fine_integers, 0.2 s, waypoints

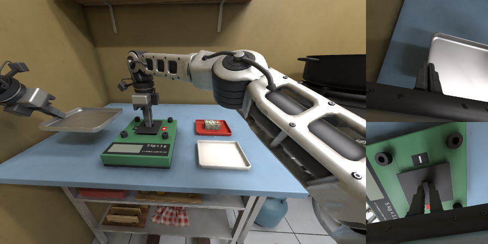R 561 -31 75, 0 0 -100, 94 -35 0, 11. L 633 267 118, 60 -23 -77, -35 -93 0, 2. Base. Camera 127 -28 291, 85 -27 -46, -31 -95 0
56101,-3051,7474,25780,17905,63,1070,63303,26666,11798,27957,-5110,10098,241,0,0,0

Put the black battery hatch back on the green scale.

56083,-3067,7020,25701,17939,39,37,63340,26686,11789,27903,-5066,10086,39,0,3,2
